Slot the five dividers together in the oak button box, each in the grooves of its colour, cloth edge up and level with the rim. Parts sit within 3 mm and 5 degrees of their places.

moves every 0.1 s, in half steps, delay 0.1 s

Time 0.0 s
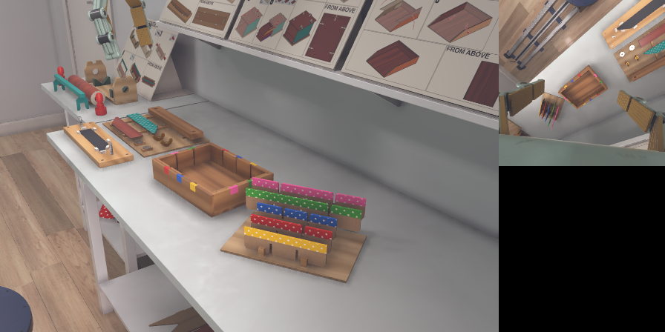C524 R431560547521597492519503598176e336389551

hold
R507498494502504499500
R516498485504512499500
R533496469506526500500
R550494452510540499500
R565492437515550500500
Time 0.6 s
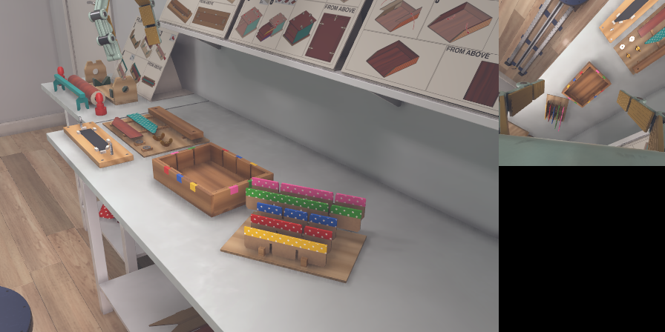C524 R438559541520598494538498593176e340390548

R573492430516556499500
R578490426516560499500
R579490424516560497500
R580490424516558497500
R580490424518558497500
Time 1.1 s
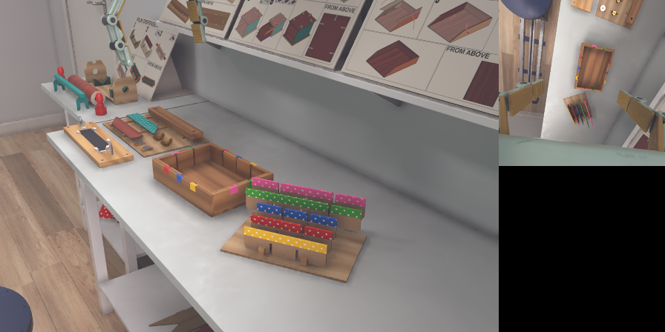C524 R461556519517599501584485552176e354398536

R579490424520558496500
R579490422520558496500
R581490423520556496500
R583490423522556496500
R585490420524556495500
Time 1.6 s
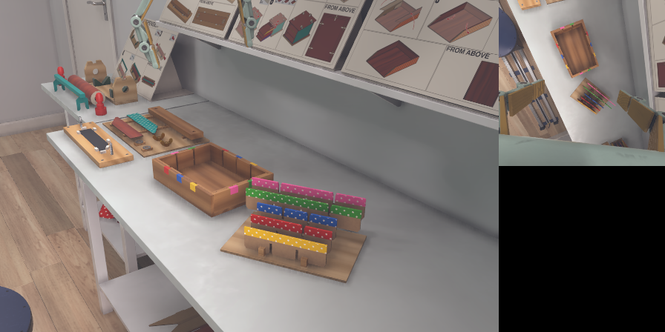C524 R481553500519598510598481501176e368409520

R585490420525556494500
R587490420527556494500
R588490417529554493500
R590488417530554495500
R592490416532552495500
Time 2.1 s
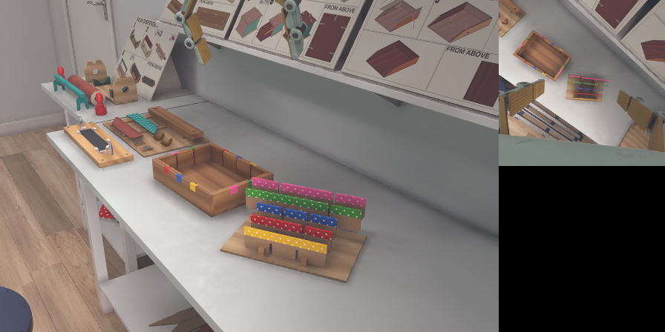C524 R507549475528593525581491442176e382426502

R580492426527544494500
R562494442522534491500
R543494464516524491500
R527496477508514493500
R515498487505508494500
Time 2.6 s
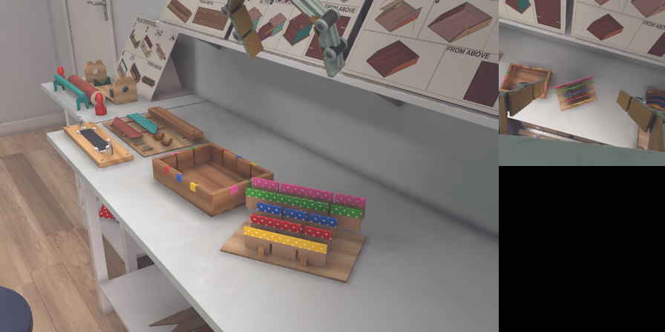C524 R520548463536588531565500424176e389439489

R508498493503506495500
R505500496
hold
hold
hold
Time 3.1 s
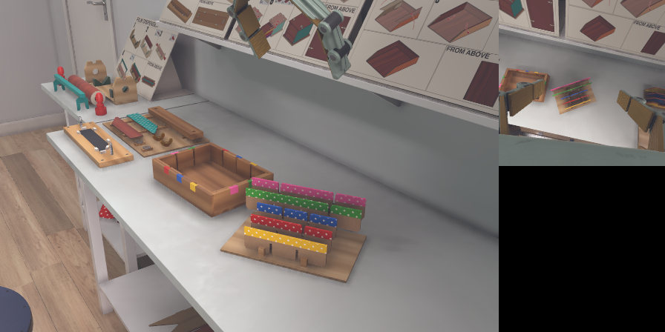C524 R521547462539587531563500422176e389439489

R501504502
R501514502e498512501
R500528500e498528501
R500542500e500540500
R500550500e502542499
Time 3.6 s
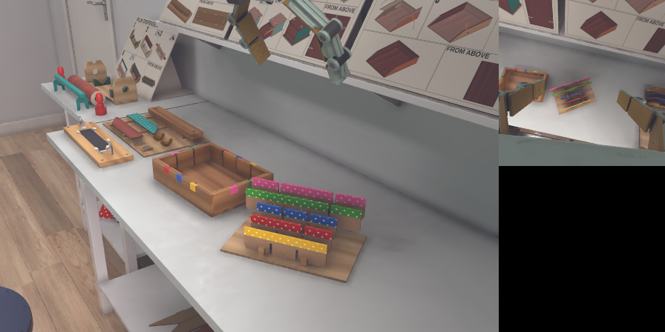C524 R521553462539587531563500422176e389444489

R500548500e502540499
R500540500e500538500
R500536500e498538501
R500538500e498538501
R500540500e500538500
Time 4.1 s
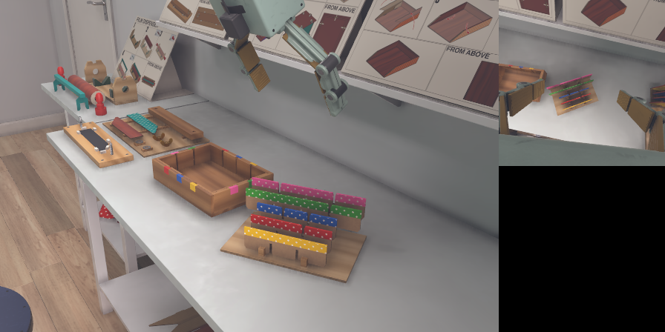C524 R521566463539587531563500422176e389455489

R500536500e498538501
R500538500e498540501
R500542500e500542500
R500542500e500540500
R500538500e500538500
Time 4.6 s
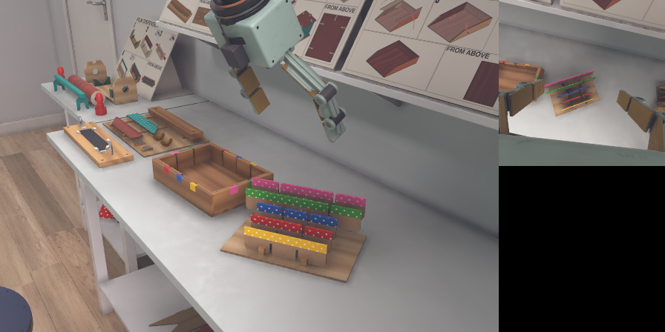C524 R521577463539587531563500422176e389466489

R500534500e498538501
R500530500e496538501
R500518500e498526501
hold
hold
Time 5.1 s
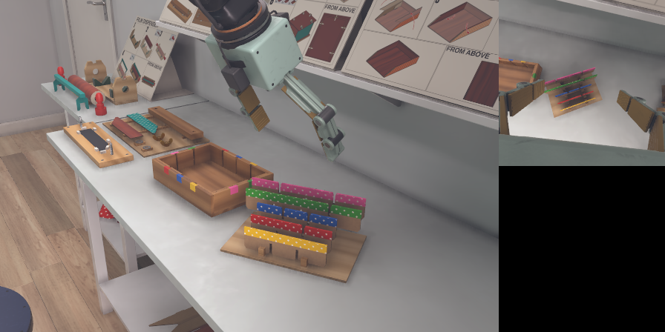C524 R521582462539587531563500422176e388474489

hold
hold
hold
R501506502500508500460
R502512506500518500460
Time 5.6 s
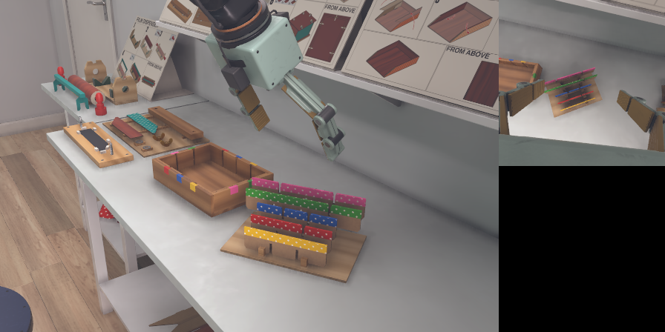C524 R521583463540587530560500420175e388473489

R501522510500530500460
R500530515498542501460
R499536517498552501460
R498538520498558501460
R499538519496556501460
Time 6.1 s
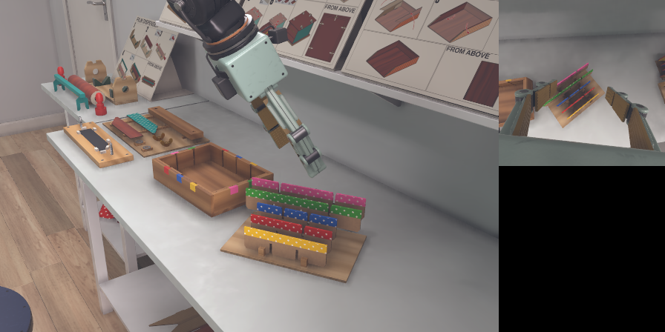C524 R521592467549586511520502402105e385464499

R499536519496552501460
R500532515496546501460
R498526513497540503460
R500524513497534503460
R500524513496532501460
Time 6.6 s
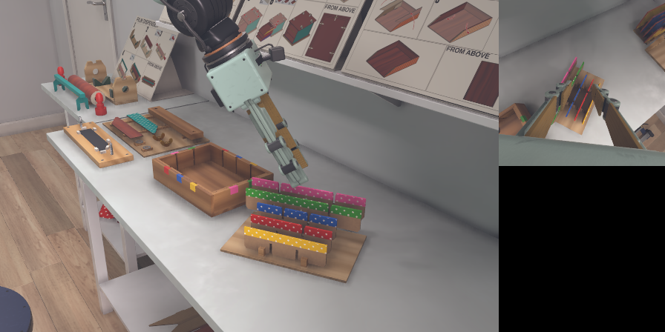C524 R521600471549587492481501402033e386462509

R499524511498530501500
R499524511499528502500
R502524506499524502500
R502520506498518501500
R501514502498512501500
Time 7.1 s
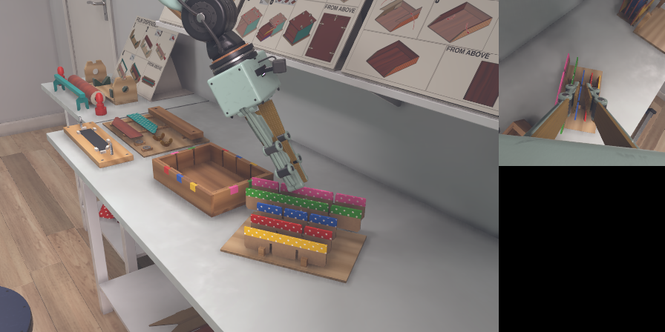C524 R521606473546587482461501408015e390464515

R501512502498506501500
R500512500
R498508501
R498506501
hold
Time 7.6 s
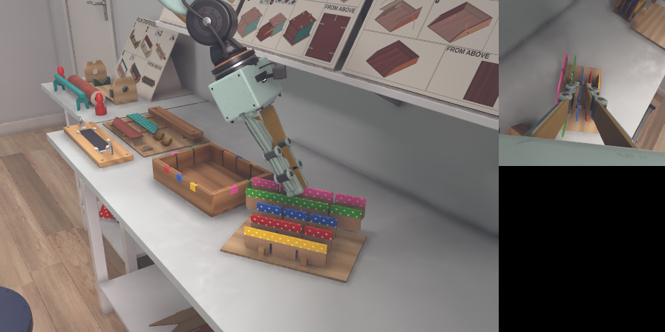C524 R521608473545587480459500409015e391465516

hold
hold
R501518502
R501536504
R501550504
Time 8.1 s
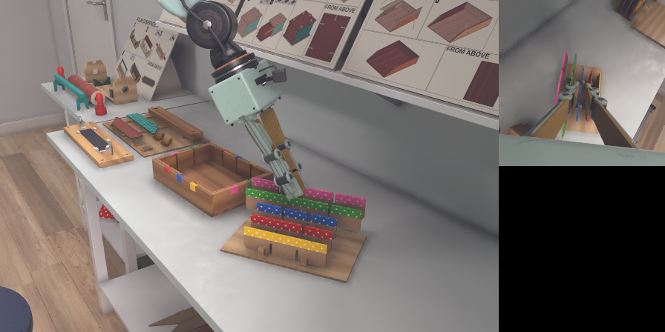C524 R521613474545587480459500409015e393467516

R498550501
R500538500
R500524500
R500510500
hold
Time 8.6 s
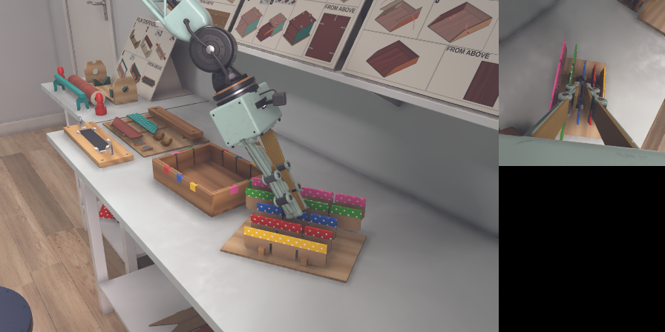C524 R521621474545587480459500409015e397471515

R500500500
R500498500500500500485
hold
hold
hold
hold
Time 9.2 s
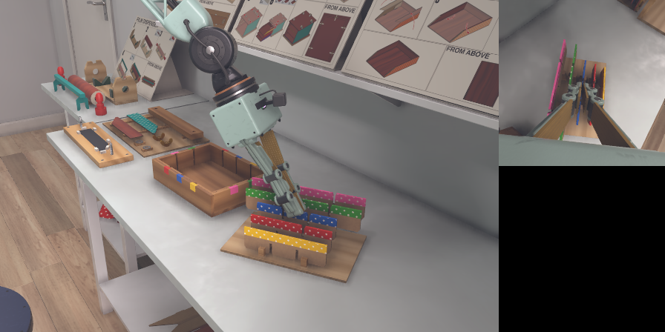C524 R521621474545587480459500409003e397471515

hold
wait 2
R500488500
R500474500
R498446501
R497428505
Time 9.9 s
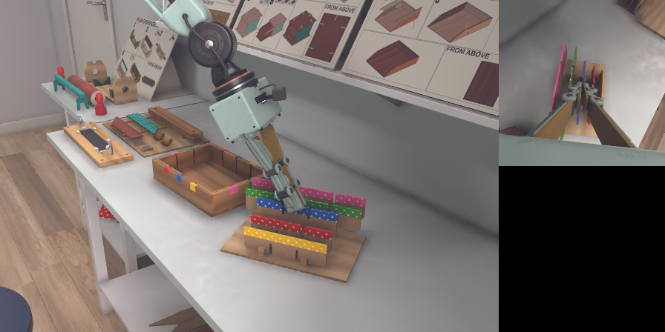C524 R521615474545587480459500409003e394468515

R481418527501488502500
R464426548501476502500
R456450561500470500500
R454478568502468501500
R454498568502468501500
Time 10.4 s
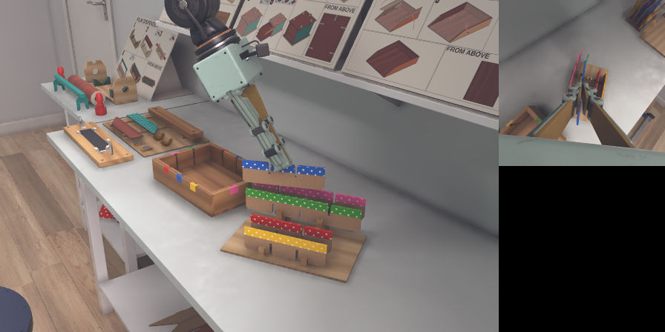C524 R512599486549586488478499402003e381453520

R452500564502466501500
R452502564503466503500
R452504564504466505500
R451502567503466503500
R450502569505466503500
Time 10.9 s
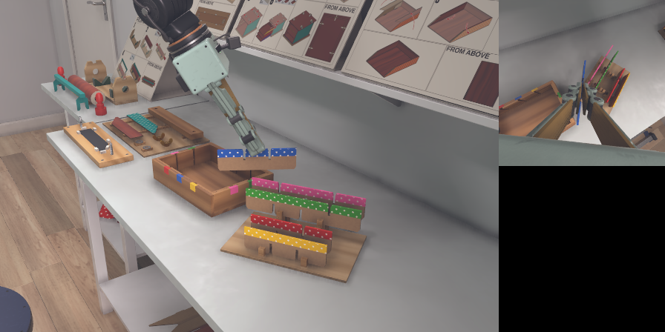C524 R498599506550587504511498401003e373446524

R444502577505460503500
R437502588503454503500
R431506596503452503500
R427508599503452503500
R435524590503454503500
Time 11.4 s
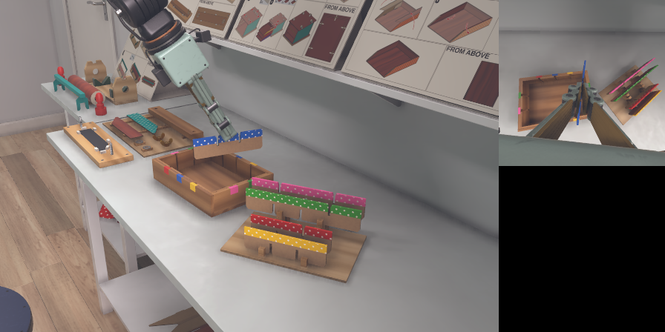C524 R482600528545587521546498411003e365440528

R447544572505462503500
R466554546505474503500
R485548521
R495534506
R498522501
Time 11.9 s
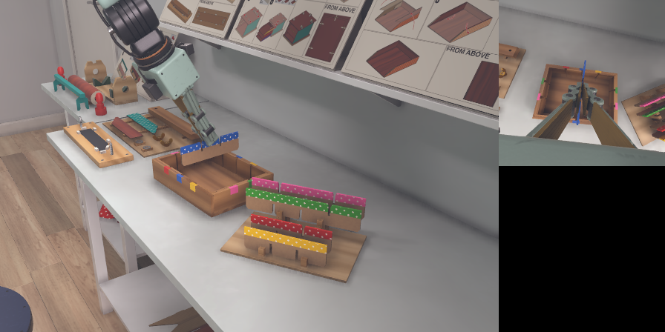C524 R474611539539587531562500422003e370444528

R498510499
R498508501
hold
R500502500
hold
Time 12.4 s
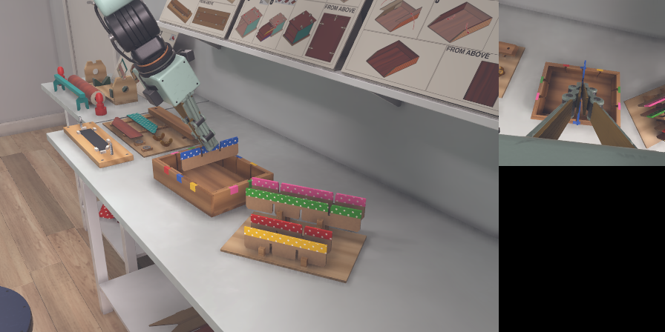C524 R474613539539587531562500422003e372445528

hold
hold
R498504501500498500500
R496508501
R498514501
R500516500
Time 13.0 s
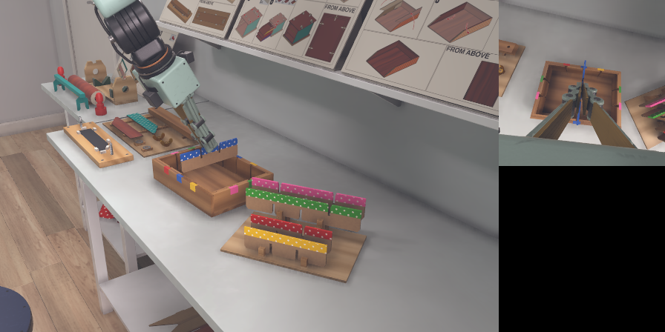C524 R473614539539587531563500422003e373445528

R500516500
R500514500
R500510500
hold
R500502500
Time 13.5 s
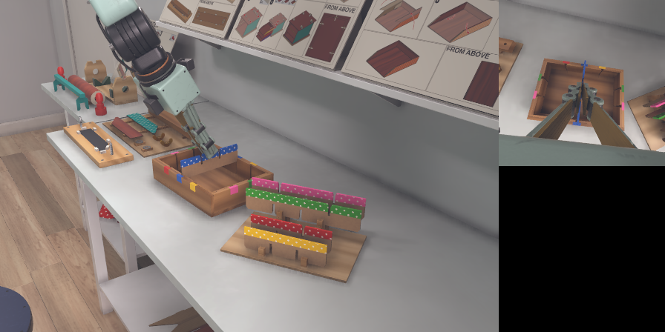C524 R473617539539587531563500422003e375447527

hold
R500500500
hold
hold
hold
R500514500
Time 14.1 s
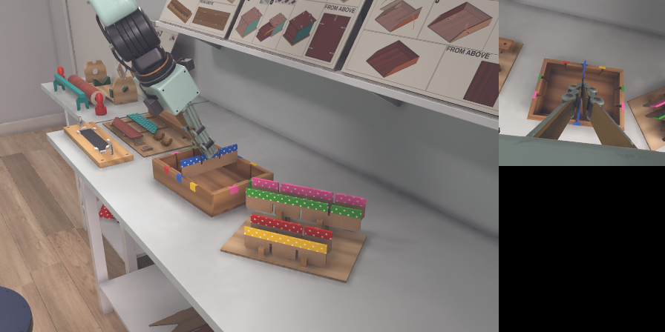C524 R473618539539587531563500422003e375447527

R500526500
R500534500
R500532500
R500528500
R500522500
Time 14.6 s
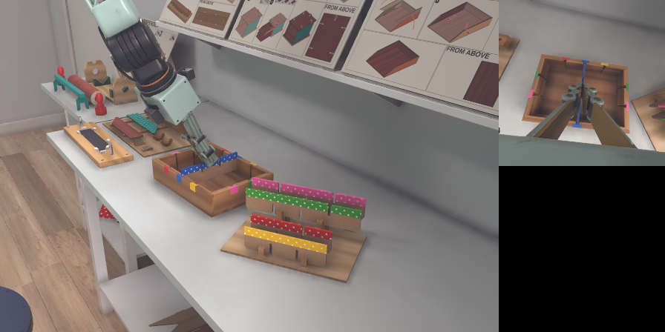C524 R474626539539587531563500422003e380452526

R499512498
R500508500
hold
hold
R500504500500498500510
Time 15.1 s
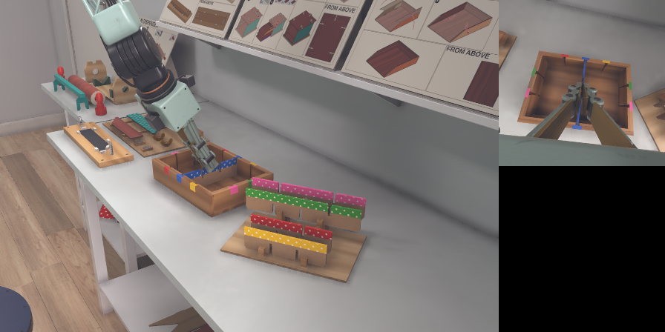C524 R473627539539587531563500422003e381452526

R500504500500498500509
hold
hold
hold
R500500500
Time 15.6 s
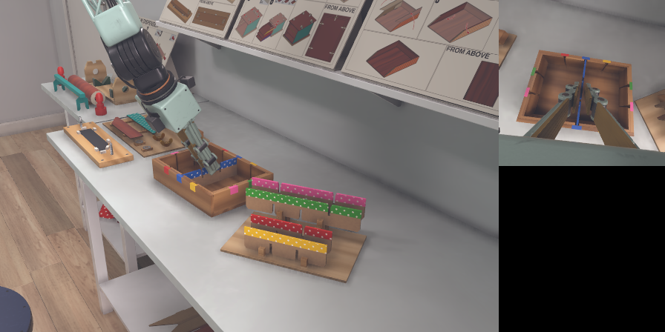C524 R473628539539587531563500423015e381453525

hold
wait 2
R500482500
R500462500
R499430498500502500500
R508410493501506502500
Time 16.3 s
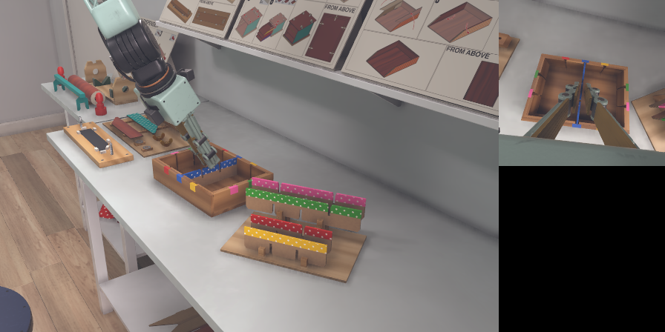C524 R474617539539587531562500422015e376448527

R533412465501524502500
R565440437499542502500
R576472427500548500500
R572490428499546498500
R566498434499544498500
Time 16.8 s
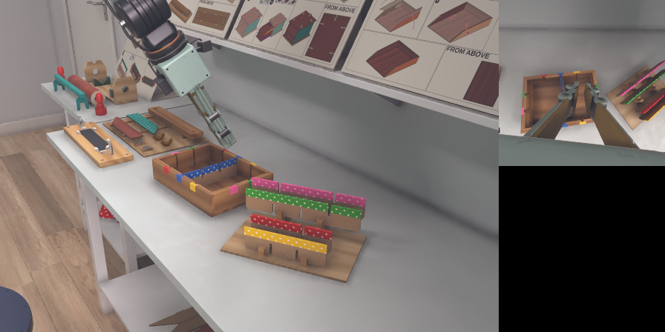C524 R488605524546587517534501406015e371445527

R558500443498540499500
R550500450497536497500
R546500457497532497500
R540500461497528497500
R539502463498526499500
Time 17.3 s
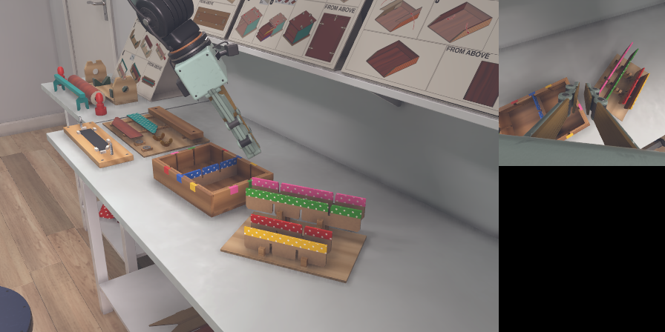C524 R502605511549587503503501400015e377449526

R537502464498526499500
R537502464498526499500
R537502462498526499500
R538504459498528499500
R540504459496528499500
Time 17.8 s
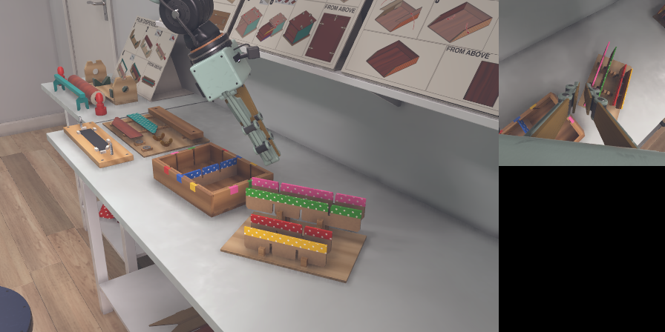C524 R513605500547588490477501403015e383455526

R540506459496528499500
R535510462498526499500
R528510469497522497500
R518512478497514497500
R511512488498508499500
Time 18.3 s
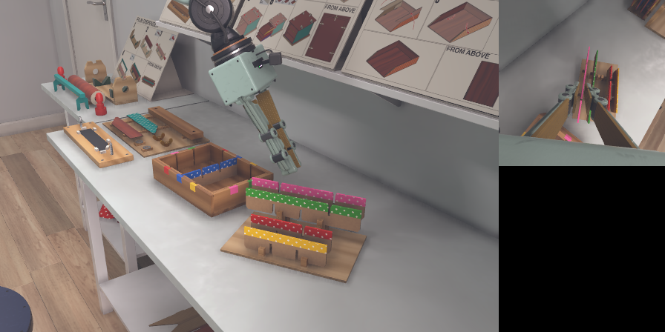C524 R520607492545588481460501408015e390461526

R504512493
R501510498
hold
hold
R498512501
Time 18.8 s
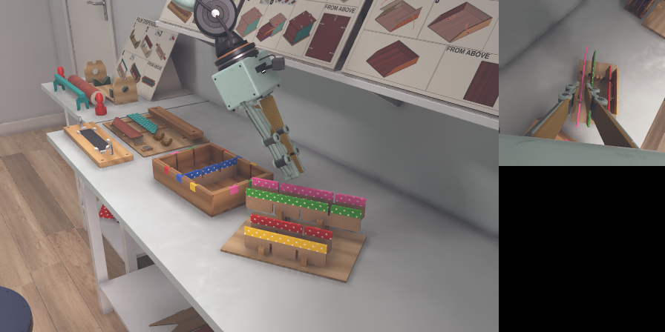C524 R521609491545587480458500409015e392462526

R496524501
R498530501
R500526500
R500520500
R500514500
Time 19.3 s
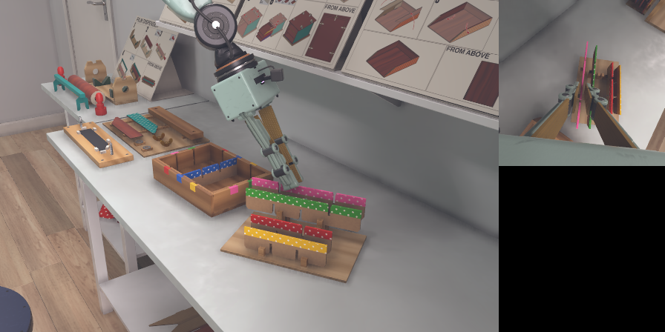C524 R521615491545587480458500409015e394465525

R498508501
R500504500
hold
R500500500500500500485
hold
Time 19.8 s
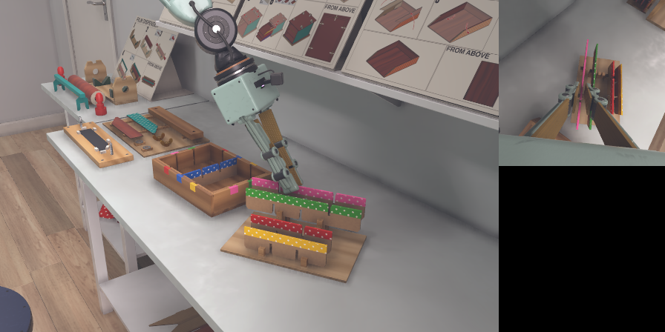C524 R521616491545587480458500409015e395466525

hold
hold
hold
hold
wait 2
R500486500
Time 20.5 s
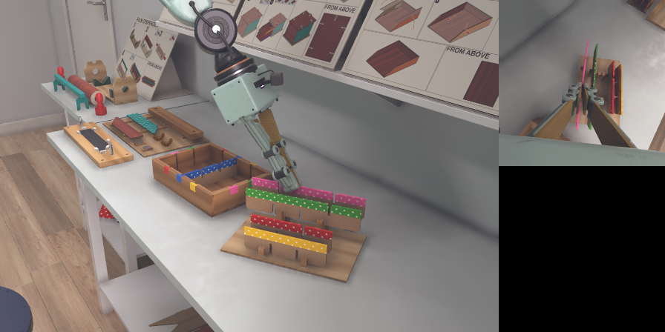C524 R521616491545587480458500409003e395466525

R496470501
R482450516500504500500
R466440531500508500500
R441450555499514502500
R423474571499518504500
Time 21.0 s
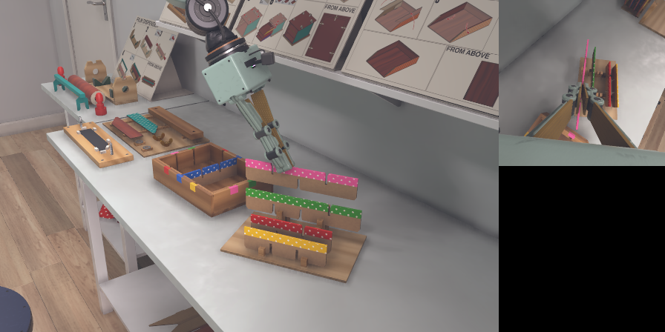C524 R511604500544587477452501412003e385456531

R415492580499522502500
R411498581499522504500
R409502586501522504500
R406504589502524506500
R402502592502526506500
